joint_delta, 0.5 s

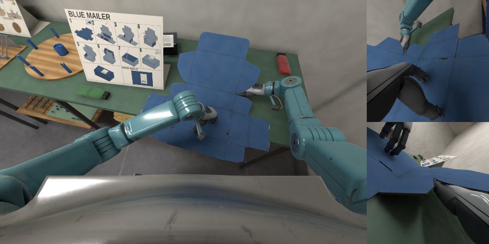R joints 41 23 -2 45 79 -76 -92, 557 -277 781, 15 32 -94, 40 85 35, 29, tips 56 104 74, 26 141 100, 4 153 102. L joints 41 6 -66 99 26 -77 17, 379 -88 822, -6 8 -99, -57 81 10, 78, tips 15 -1 124, 22 -93 125, 4 -94 125. Torso joints 312. Base. Head 0 63. Camera 128 1 1348, 45 0 -89, 0 -100 0

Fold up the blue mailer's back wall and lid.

R500500500501500500500501t500500500i501502497m500499501 L503604569593552475486501t500500500i500500500m500500500 E500500
